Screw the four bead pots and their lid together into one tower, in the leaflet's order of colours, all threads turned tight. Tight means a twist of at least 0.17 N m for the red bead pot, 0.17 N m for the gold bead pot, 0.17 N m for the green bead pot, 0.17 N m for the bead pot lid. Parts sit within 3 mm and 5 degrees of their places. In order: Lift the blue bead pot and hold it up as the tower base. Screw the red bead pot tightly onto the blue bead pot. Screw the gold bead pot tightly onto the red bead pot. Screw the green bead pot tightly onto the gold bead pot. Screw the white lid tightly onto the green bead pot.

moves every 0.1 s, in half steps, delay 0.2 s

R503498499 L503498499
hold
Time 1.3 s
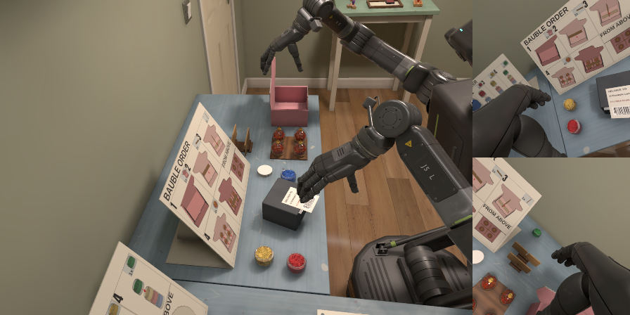C540 R529630518500600500400500502096t515488623i521606624m504606625r487607622l472604602e601626561 L542642390500600500600500498096t515512623i521394624m504394625r487393622l472396602e600628326

R503500499 L502500501
Re504496502 Le503494499
Re505490503 Le505490498
hold
Re510488503 Le506486497
R500502500e512484504 L501502498e510482494
Re513476505 Le514476494
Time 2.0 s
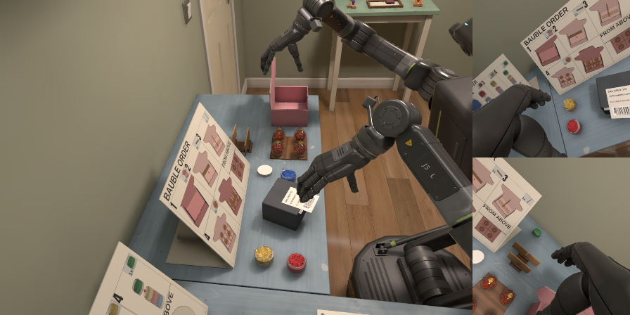C540 R529630518500600500400500502096t515488623i521606624m504606625r487607622l472604602e602625562 L542642390500600500600500498096t515512623i521394624m504394625r487393622l472396602e601626326

R502502501e513480505 L503502499e512480495
Re512478504 Le512478495
Re512478504 Le512476495
Re512478504 Le509476496
Re511480506 Le509480496
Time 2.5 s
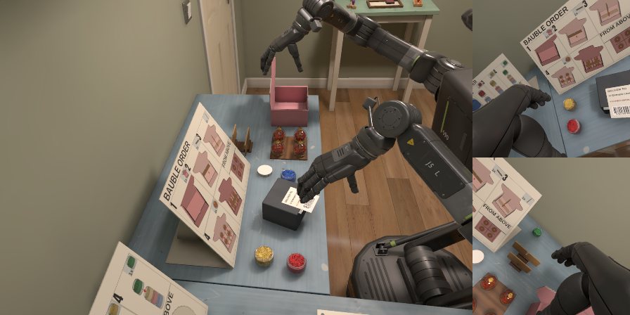C540 R529631518500600500400500502096t515488623i521606624m504606625r487607622l472604602e606620563 L542642390501600500600499498096t515512623i521394624m504394625r487393622l472396602e604621325

Re509482505 Le508482498
Re509482505 Le506482497
Re507482504 Le506482497
Re507484504 Le506482497
Re505486503 Le505484498
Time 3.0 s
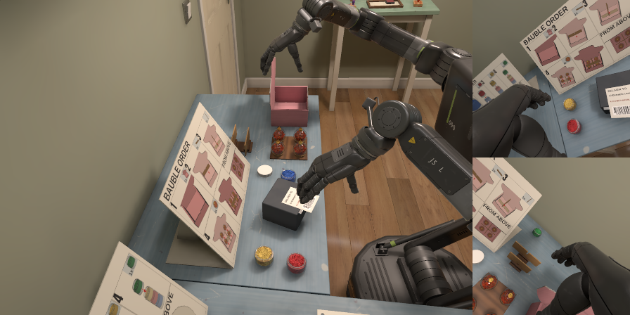C540 R529631518500600500400500502096t515488623i521606624m504606625r487607622l472604602e609614564 L542642390501600500600499498096t515512623i521394624m504394625r487393622l472396602e606615324

Re505486503 Le504486497
Re505486503 Le504488497
Re505488503 Le504488497
Re504490502 Le504490500
Re504488502 Le504490500
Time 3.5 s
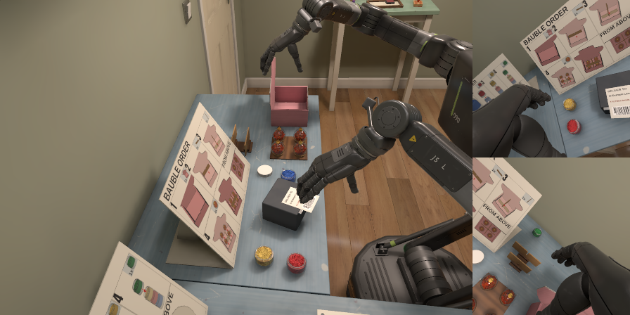C540 R529631518500600500400500502096t515488623i521606624m504606625r487607622l472604602e610610564 L542642390500600500600500498096t515512623i521394624m504394625r487393622l472396602e608611324

Re506484501 Le504484500
Re508480502 Le507478499
R503498499e510474503 L503498499e507474499
Re510470503 Le507470499
Re510470503 Le507468499
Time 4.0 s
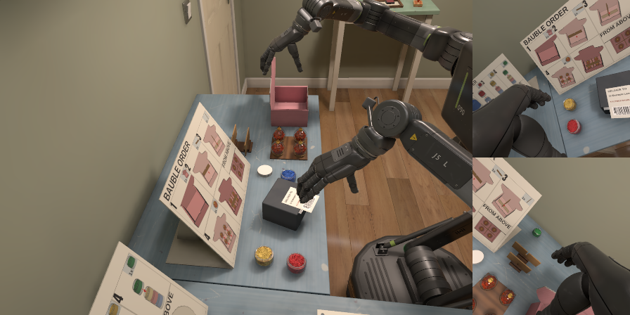C540 R529631518500600500400500502096t515488623i521606624m504606625r487607622l472604602e612607565 L542642390501600500600499498096t515512623i521394624m504394625r487393622l472396602e609608323

Re510470503 Le505468498
Re508472502 Le504474500
R503498499e505478503 L503498499e505480498
Re505474503 Le505474498
R503496499e505470503 Le504468500
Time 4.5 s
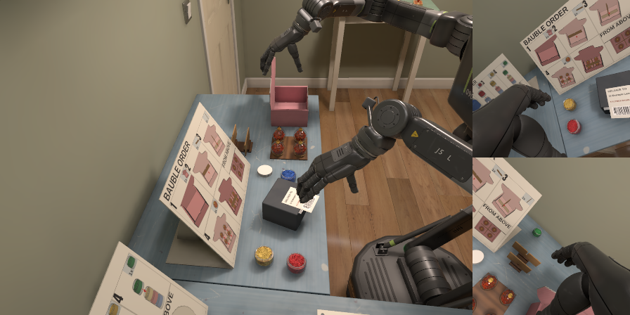C540 R529631518500600500400500502096t515488623i521606624m504606625r487607622l472604602e614599566 L542642390501600500600499498096t515512623i521394624m504394625r487393622l472396602e611600323

Re505474503 Le502474501
hold
Re502488501 Le500490500
Re502488501 L503496499e500490500
R503490499e502488501 Le499486502
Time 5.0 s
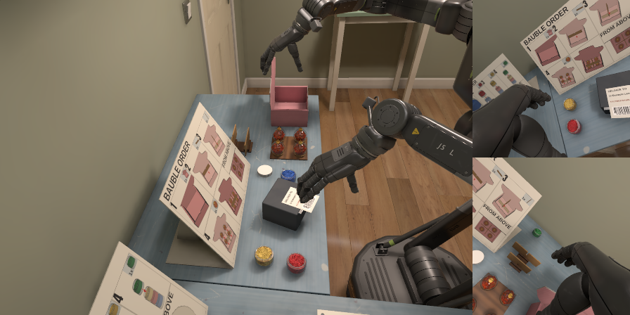C540 R529630518500600500400500502096t515488623i521606624m504606625r487607622l472604602e615593566 L542642390500600500600500498096t515512623i521394624m504394625r487393622l472396602e611594323

Re500496500
hold
hold
hold
Lr500502500
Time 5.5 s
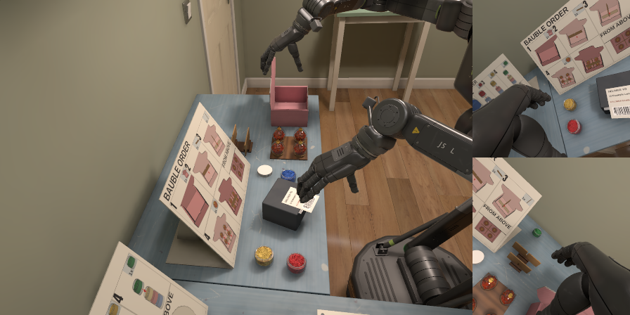C540 R529630518500600500400500502096t515488623i521606624m504606625r487607622l472604602e615591566 L542642390500600500600500498096t515512623i521394624m504394625r487393622l472396602e611592323

Li501500500m501500500r500520501l501508504
Li502500500r501551487l503537506
Li502500500m502500500r502562457l507561486
Lr502541448l506553460
Lr502514463l504526456
Lr501501487l500503474
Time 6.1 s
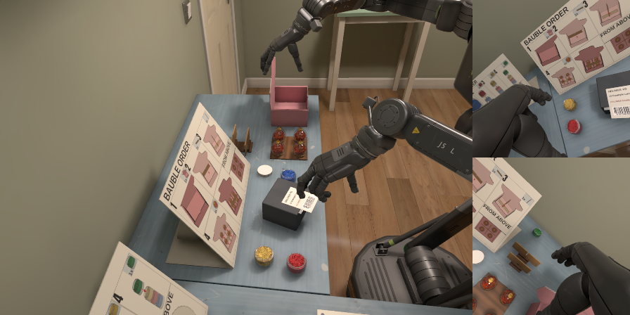C540 R529630518500600500400500502096t515488623i521606624m504606625r487607622l472604602e615591566 L542642390500600500600500498096t515512623i523395624m506394625r489456593l476449599e611592323

Ll500500492
Lr500500496l501500495
Rr500499500 Ll500500496
Ri501500500m501500500r500480501l501492504 Lr500500498l500499497
Ri502500500m502500500r501448487l503463506 Lr500500499
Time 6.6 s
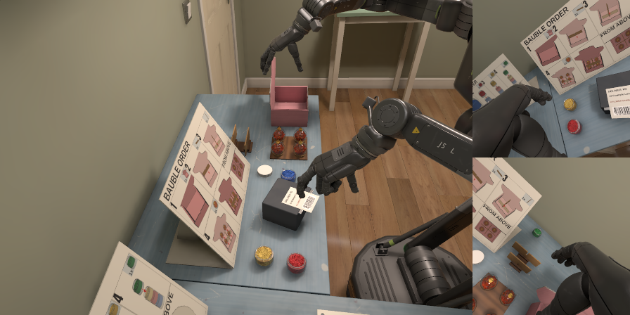C540 R529630518500600500400500502096t515488623i521606624m504606625r487607622l472604602e615591566 L542642390500600500600500498096t515512623i523394624m506394625r490460568l479462561e611592323

Ri502500500r502438457l507439486
Rr502459447l506447460
Rl504474456
Rr501499488
Rr501500498l500501489
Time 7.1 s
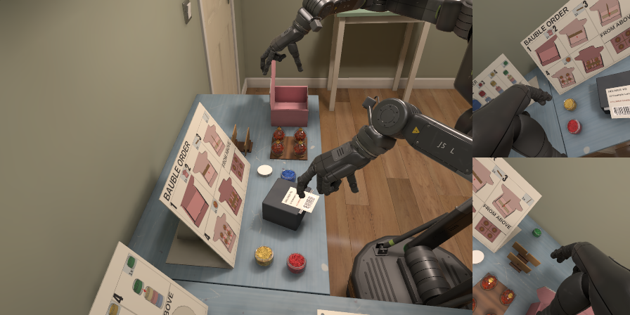C540 R529630518500600500400500502096t515488623i523606624m506606625r489540575l479539579e615591566 L542642390500600500600500498096t515512623i523394624m506394625r490460566l479461559e611592323

R502498496497500501500r500500498
R505496478485502499500r500500496l500501497
R507492452471506496500r500500498
R514484419452512493500r500500499
R519474397436516489500
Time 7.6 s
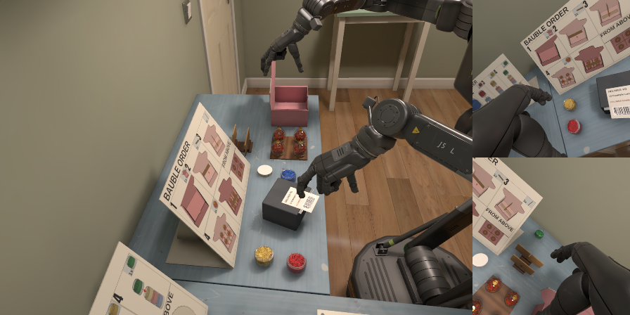C540 R529630515501600493400501503096t515488623i523606624m506606625r490540567l478539560e615592566 L542642390500600500600500498096t515512623i523394624m506394625r490460566l479461559e611592323

R522464390428518482500
R525456389425518478500
R525446393424520473500
R526438400425520467500
R526430408424520460500e488512489
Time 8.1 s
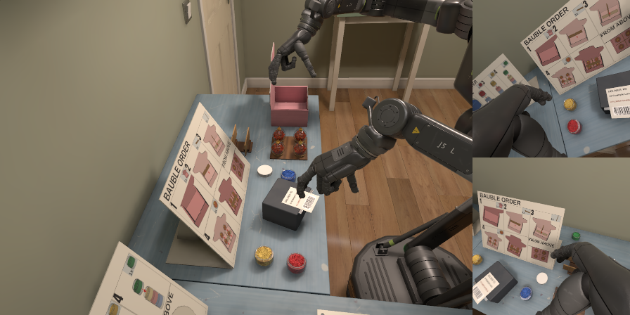C540 R534621487509579439403521512096t515488623i523606624m506606625r490540567l478539560e613595564 L542642389500600500600500498096t515512623i523394624m506394625r490460566l479461559e611592323

R528424413422520454500e490512490
R527416419422520447500
R526414425423520441500
R521410434423518432500
R518410444424516426500
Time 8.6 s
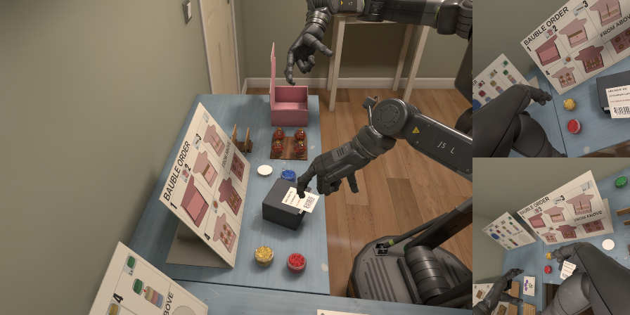C540 R541600463514518403422563500096t515488623i523606624m506606625r490540567l478539560e610599562 L542642389501600500600499498096t515512623i523394624m506394625r490460566l479461559e611592323

R513414455427514420500
R509422462432510419500
R505432469434508415500
R500438475438506413500e488496489
R495450479441504410500
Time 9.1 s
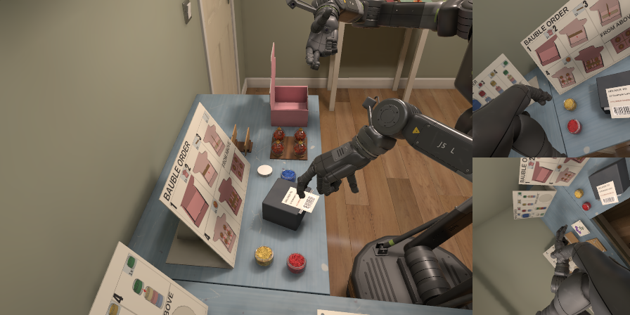C540 R543576450489454412476587457096t515488623i523606624m506606625r490540567l478539560e606603557 L542642389500600500600500498096t515512623i523394624m506394625r490460566l479461559e611592323

R491458484443502411500
R483468493443502411500
R475472505442506413500
R465480520439510411500
R459490530438514413500
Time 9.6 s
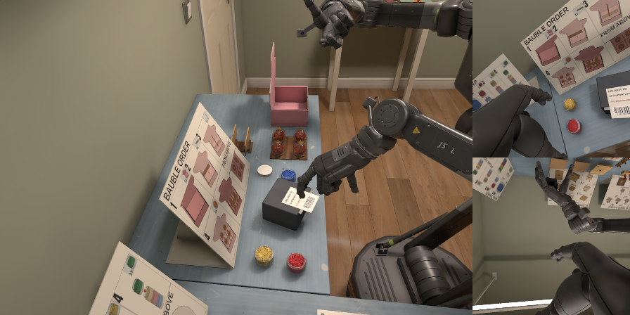C540 R538565447441444442533549419096t515488623i523606624m506606625r490540567l478539560e603602555 L542642389500600500600500498096t515512623i523394624m506394625r490460566l479461559e611592323

R453504541437518414500
R451516549438522417500
R453534554438526417500
R457550559439528418500
R465568561442532417500
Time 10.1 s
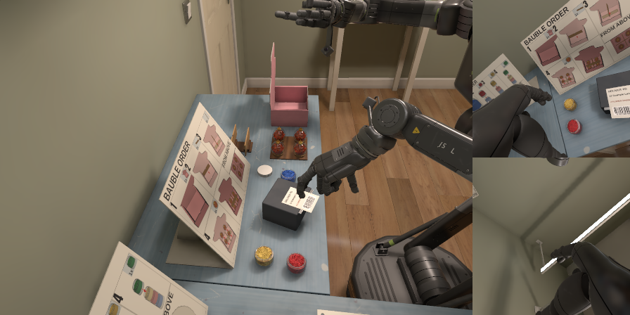C540 R525567457404484476528472408096t515488623i523606624m506606625r490540567l478539560e604599556 L542642389500600500600500498096t515512623i523394624m506394625r490460566l479461559e611592323

R474582561445536416500
R488594557450538415500
R501602553455538417500
R520604547463538419500
R534606543469538422500e504496505
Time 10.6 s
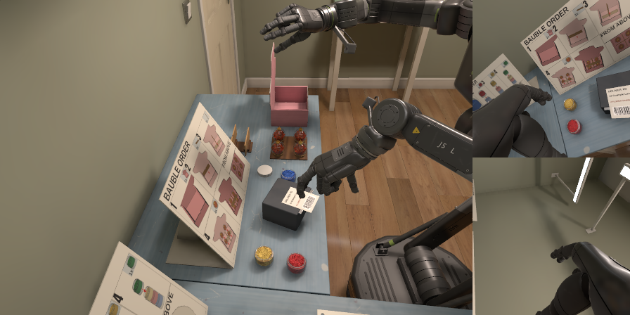C540 R517590473414550497464434434096t515488623i523606624m506606625r490540567l478539560e606599558 L542642389500600500600500498096t515512623i523394624m506394625r490460566l479461559e611592323

R550600538474536425500e504492505
R563596536480536426500e505494507
R576588531486534429500e503496504
R582578525490532434500
R573558521495524445500
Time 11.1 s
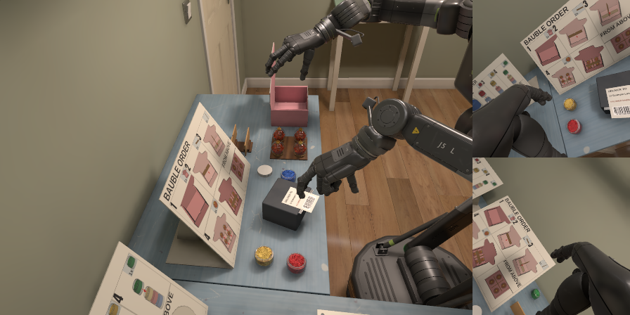C540 R530619483464593500411466468096t515488623i523606624m506606625r490540567l478539560e607599559 L542642389501600500600499498096t515512623i523394624m506394625r490460566l479461559e611592323

R556538514497516458500
R532518508499508477500
hold
hold
hold
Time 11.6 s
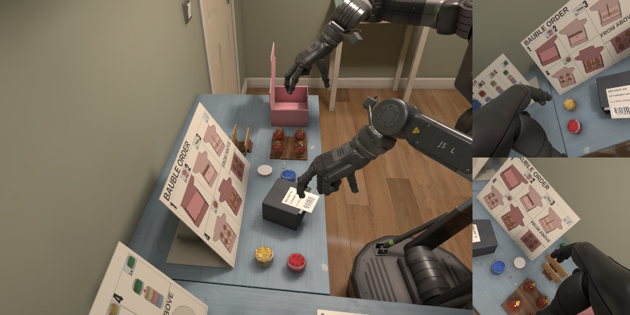C540 R545631487500600500401500484096t515488623i523606624m506606625r490540567l478539560e608599560 L542642389500600500600500498096t515512623i523394624m506394625r490460566l479461559e611592323

hold
hold
R504496500
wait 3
B501499503
B502496510
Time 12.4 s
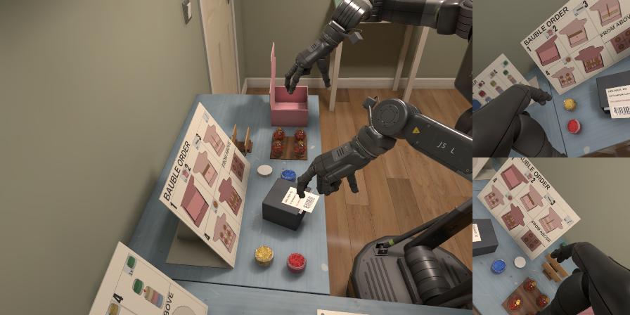C540 R546630487500600500401500484096t515488623i523606624m506606625r490540567l478539560e608599560 L542642389500600500600500498096t515512623i523394624m506394625r490460566l479461559e611592323

B504491522
B507485534
B510480545
B513476555
B515472564
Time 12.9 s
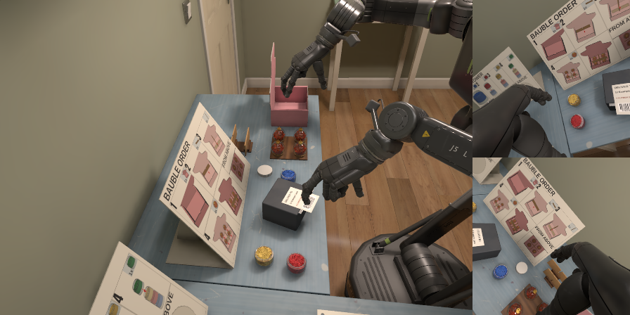C540 R541630482500600500403500477096t515488623i523606624m506606625r490540567l478539560e600599559 L544642385500600500600500505096t515512623i523394624m506394625r490460566l479461559e616592324

R499498502 B516470571
B518468576
B519466581
B520465583
B519466583
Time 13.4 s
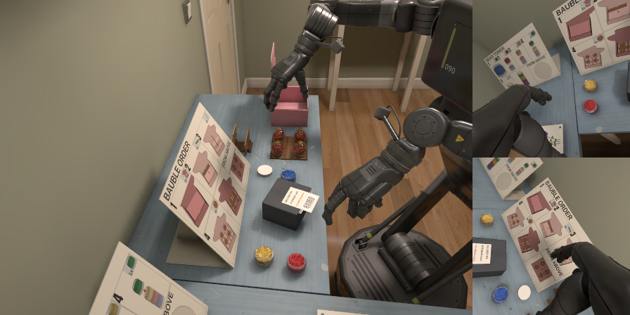C540 R526630467500600500411500454096t515488623i523606624m506606625r490540567l478539560e567599555 L553642372500600500596500529096t515512623i523394624m506394625r490460566l479461559e637592330

B519466582
B518467579
B517469572
B516472566
B513476558
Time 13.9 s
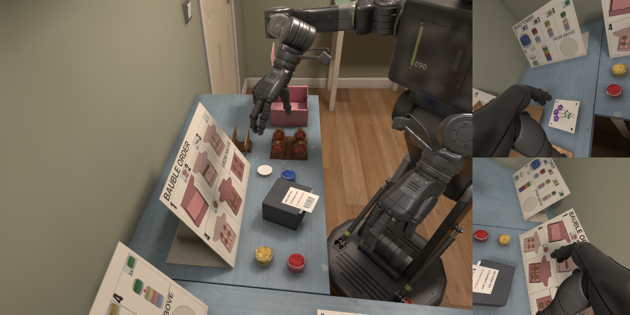C540 R515630443500600500428500431096t515488623i523606624m506606625r490540567l478539560e528598539 L567642360500600500583500555096t515512623i523394624m506394625r490460566l479461559e661592344

B511480548
B508484538
B506488527
B503494514
hold
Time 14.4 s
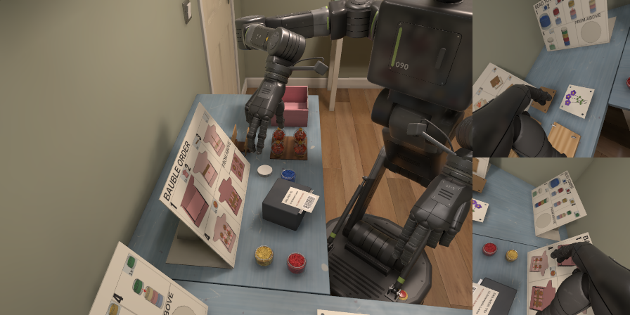C540 R511630427500600500441500419096t515488623i523606624m506606625r490540567l478539560e505598522 L578642355500600500572499569096t515512623i523394624m506394625r490460566l479461559e674592356

hold
hold
hold
hold
hold
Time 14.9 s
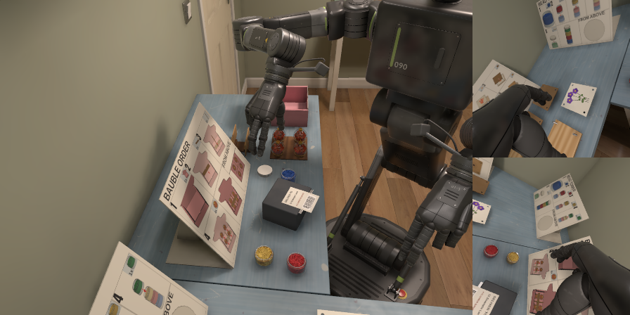C540 R512630425500600500443500418096t515488623i523606624m506606625r490540567l478539560e503598520 L579642354500600500571500571096t515512623i523394624m506394625r490460566l479461559e675592358

R516494513500514500500t500505501i500491501m500494500 L491500518507502504500t500495501i500508501m500506500
R537488524500532500500t500511501i500486501m500489500 L479504534515504510500t500489501m500511500
R559490538500554500500t500508501i501493500m500488500 L464508555526506519500t500492501i501507501m500511500
R570502548500570500500t500506500i501496500m500495500e499492450 L454512569533506522500t500494500i501505500m500505500
R564528559500574500500t500503500i500499500m501500500e501484455 L448514577537508524500t500496501i500502500e480524499
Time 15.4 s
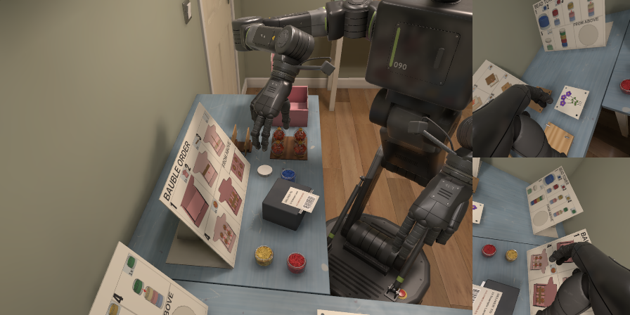C540 R516629428500600500431500427086t515496624i523594625m506598625r490540567l478539560e503598519 L576643359496600507572498569087t515504624i523402625m506402625r490460566l479461559e675593358

R549552565502566501500t500509501i500494501m500497500r500500498l501500499e501478469 L447514578537508524500t500485501i499507501m500506500r500499498l500500498e478522499
R531572569502552501500t500502500i500499500m500498500r500500499l501500500e500474491 L445510577536508526500t500498500i500501500m500501500r500499500l501500500
R520592569503538499500t500507500i500497500m500497500e497484510 L446518580537510524500t500492500i500504500m500505500r500500499l500500499
R508596566501524498500t500514500i499493500m500493500r500501498l500500498e500494521 L446516580539510525500t500506499i500498499m500498500r500500501l500500501
R503598563501514498500t500498500i500501500m500499500r500500501l500500501e499516531 L446516580539508525500
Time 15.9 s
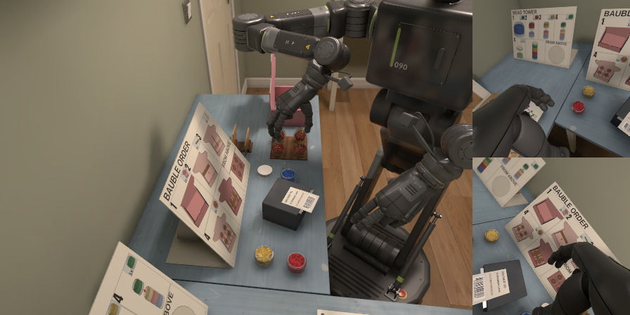C540 R528641443499600500403499474074t515503625i524591626m506593625r490540566l479539559e503594511 L561646379477589539578493562072t515495625i523408626m506408625r490460565l479461559e670599358

R500598559500508500500r500500501l500500501e502536535 L447516578537508524500i500498500
R500604556500506500500 L447520578537508524500t500503500
R496600550 L445514577536508526500
R496602550 L446520580537508524500
R496584541 L446518580537508524500
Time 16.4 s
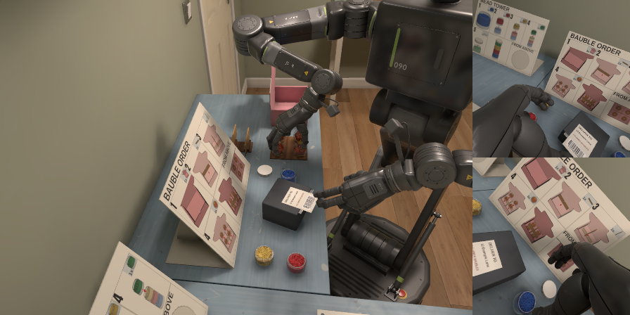C540 R528667458500600499401500484074t515502625i524591626m506592625r490540566l479539560e503600519 L546650400464565567584492553078t515500624i523407626m506407625r490460566l479461559e661611359

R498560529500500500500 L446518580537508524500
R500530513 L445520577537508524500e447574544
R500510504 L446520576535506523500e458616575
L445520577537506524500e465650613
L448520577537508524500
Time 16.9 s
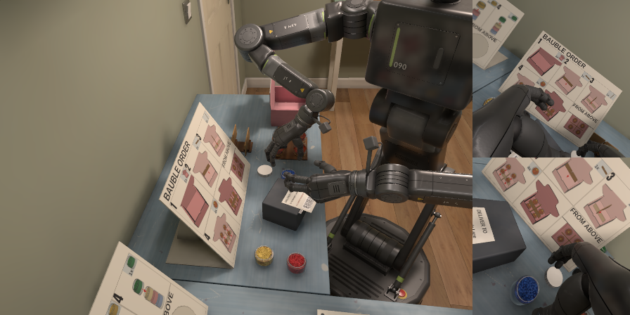C540 R527683466500600500401500484075t515502625i524591626m506592625r490540566l479539560e505609526 L531654421460532586590494544078t515500625i523407626m506407625r490460566l479461559e648627367

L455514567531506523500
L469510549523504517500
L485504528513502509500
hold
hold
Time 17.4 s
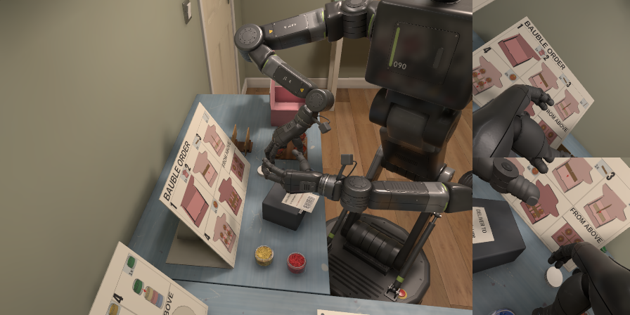C540 R527684466500600500401500484075t515502625i524591626m506592625r490540566l479539560e505609527 L519657437462501592592499538078t515500625i523407626m506407625r490460566l479461559e639658397

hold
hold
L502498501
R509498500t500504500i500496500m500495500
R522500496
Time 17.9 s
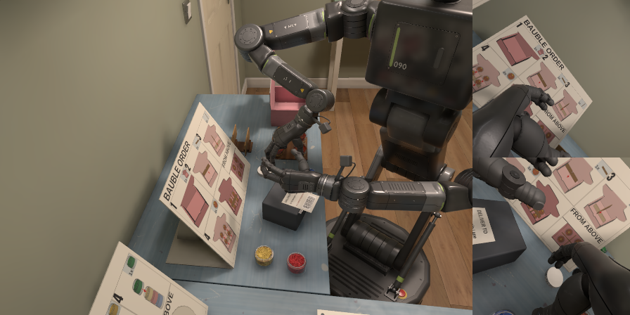C540 R527684466500600500401500484075t515502625i524591626m506592625r490540566l479539560e505609526 L519657437462500592592500538078t515500625i523407626m506407625r490460566l479461559e638659399

R543502491i500496500
R560504489t500502500i500499500
R570508487t500511500i500495500m500495499r500500498l500500498
R569514489t500499500i500501500m500499500r499500500l500499500
R557524492t500507500i500496500m500496500r500500499l500500499
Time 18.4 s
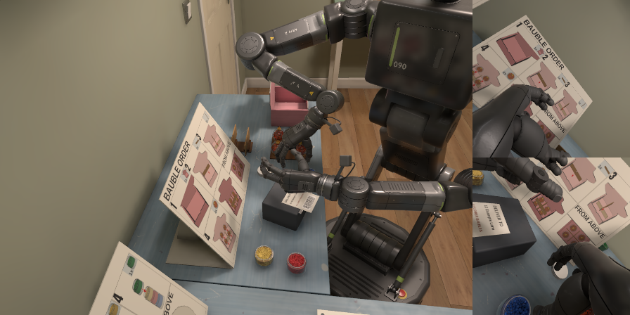C540 R536684464500600500401500484066t515506625i524587626m506587625r490540566l479539560e505613520 L519657437462500592592500538078t515500625i523407626m506407625r490460566l479461559e638659399

R534534495t500496500i500501500m500502501r500500501l500500501e515532467
R514542499i500501500m500502500e511524483
R506546501e508518493
R502542501
R503532499
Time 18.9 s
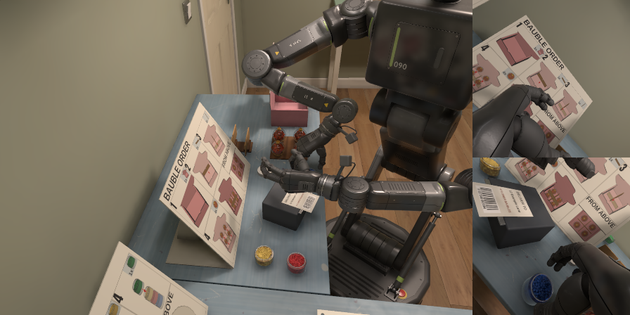C540 R545693463500600500401500485063t515508625i524586626m506586625r490540566l478539560e509623510 L519657437462500592592500538078t515500625i523407626m506407625r490460566l479461559e638659399

R503520499
R502508501
R502500501
hold
hold
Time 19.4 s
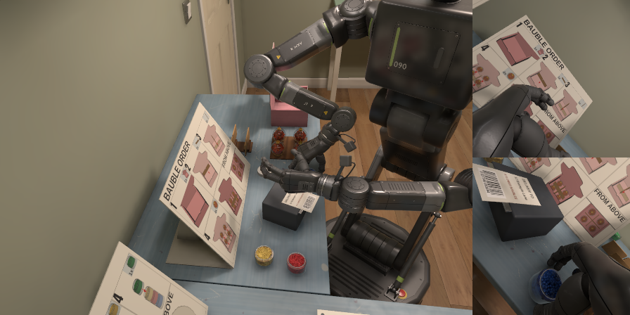C540 R545699463500600500401500484064t515507625i524587626m506586625r490540566l478539560e510626509 L519657437462500592592500538078t515500625i523407626m506407625r490460566l479461559e638659399

hold
hold
R503498499
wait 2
R503498499i500499500m500498500
Rt500503500i500496500m500495500
hold
Ri500496500m500495500
Rt500503500i500495500m500495500
Rt500503500m500495500
Rt500503500i500495500m500495500
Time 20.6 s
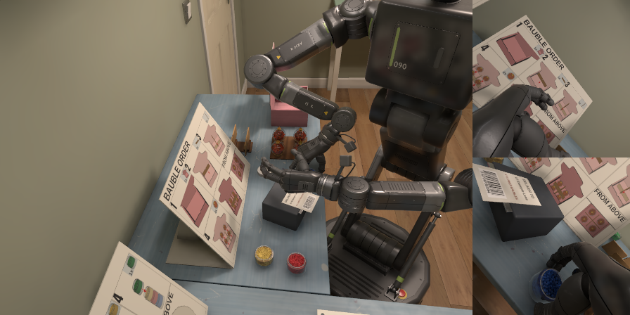C540 R546699463500600500401500484058t515510625i524583626m506581625r490540566l478539560e511627509 L519657437462500592592500538078t515500625i523407626m506407625r490460566l479461559e638659399

Rt500504500i500495500m500495500
Ri500494500m500495500
Rt500499500i500494500m500501500
Rt500504499i500498499m500498499
Rt501517498i499493499m500492498r500501498l501500498
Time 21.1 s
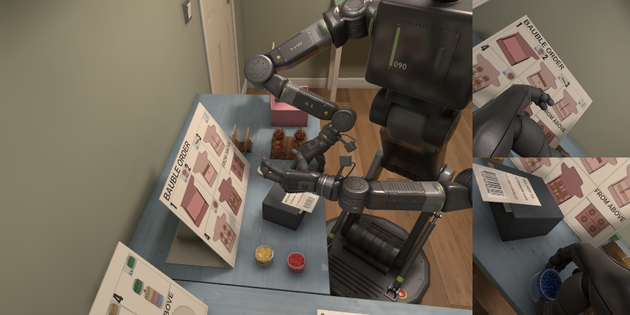C540 R546699463500600500401500484048t515512625i524575626m506575626r490540566l478539560e511627509 L519657437462500592592500538078t515500625i523407626m506407625r490460566l479461559e638659399

Rt502530494i498488497m500487496r500500497
Rt502533492i498485496m500485495r500500497l501500497
Rt502533492i498483496m500483495r500500497
R503486499r500500497l501500497
R502468501r500500497
